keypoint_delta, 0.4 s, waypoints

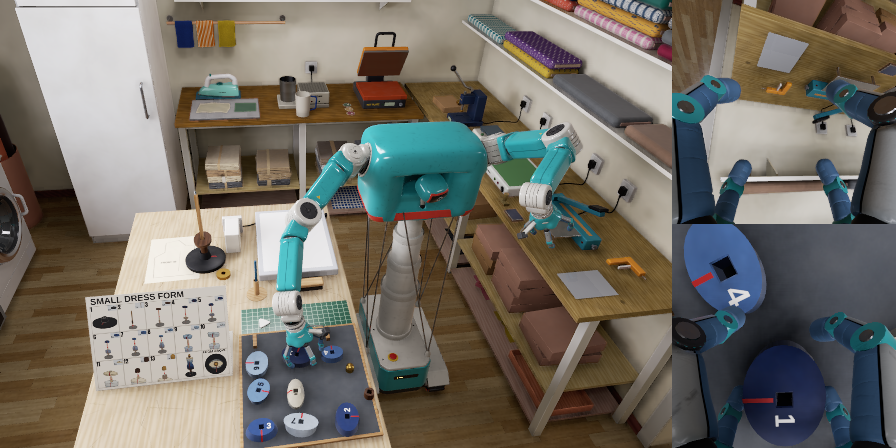R -38 1215 962, 27 96 -7, -84 20 -50, 86, tips 0 -46 124, 34 0 122, 0 53 123, -53 0 123. L 684 882 1189, 55 77 33, -83 44 34, 84, tips 0 48 123, 49 0 123, 0 -49 123, -49 0 123. Base. Camera 1257, 2 60 80, 100 -4 0

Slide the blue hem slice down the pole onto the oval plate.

R496451508488504492506498507t500497499i515500501m500492500r506500500 L500500500497502501504498499i500500500m500500500r500500500 B500500500
